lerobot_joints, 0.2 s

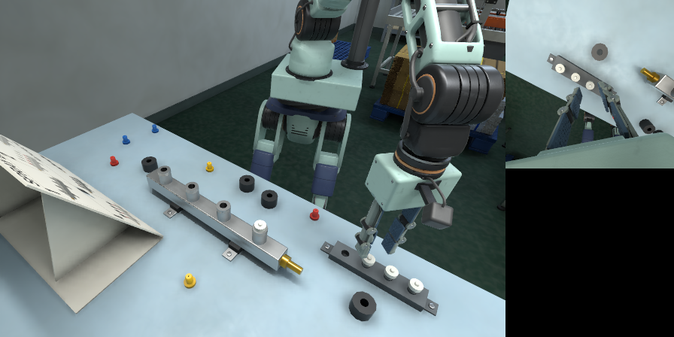R joints -27 47 -7 79 7 54 -10, 574 227 86, 0 1 -100, 47 -88 -1, 40. Torso joints 399. Base. Camera 931 101 496, -74 -23 -63, -31 95 3
{"j1.pos": -27.0, "j2.pos": 47.2, "j3.pos": -7.3, "j4.pos": 79.0, "j5.pos": 7.2, "j6.pos": 54.3, "j7.pos": -10.3, "grip.pos": 29, "t1.pos": 398.9, "forward.pos": 0.0, "left.pos": 0.0, "turn_left.pos": 0.0}

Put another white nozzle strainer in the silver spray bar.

{"j1.pos": -26.9, "j2.pos": 48.8, "j3.pos": -7.1, "j4.pos": 79.2, "j5.pos": 7.3, "j6.pos": 52.6, "j7.pos": -10.4, "grip.pos": 29, "t1.pos": 398.9, "forward.pos": -0.2, "left.pos": -0.2, "turn_left.pos": 0.0}
